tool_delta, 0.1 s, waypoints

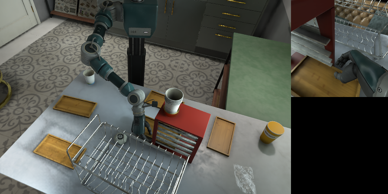R 59 885 560, 49 87 0, -35 20 -92, 22, tips 15 28 124, 24 65 125, 6 65 125, -10 41 64, -21 39 58. Base. Camera 947, 3 73 69, 100 -5 0

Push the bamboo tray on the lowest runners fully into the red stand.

R500498491500500500499t500500500i500499500m501500500r500500502l500500500 B500500500
